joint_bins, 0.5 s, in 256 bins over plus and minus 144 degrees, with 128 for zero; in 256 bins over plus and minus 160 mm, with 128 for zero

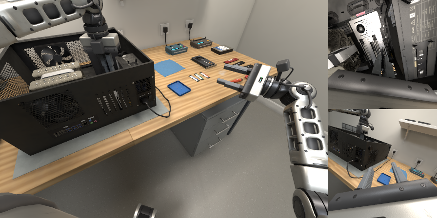R joints 35 15 -7 81 -83 69 -93, 568 -83 166, 32 95 0, 82 -28 51, 50. L joints 103 51 -96 76 -83 96 39, 515 341 155, 0 0 -100, 26 -97 0, 8. Torso joints 343. Camera 118 20 408, 68 18 -71, 25 -97 0

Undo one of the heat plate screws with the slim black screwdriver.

128 128 128 128 128 128 128 117 129 128 126 129 128 127 183 0 130
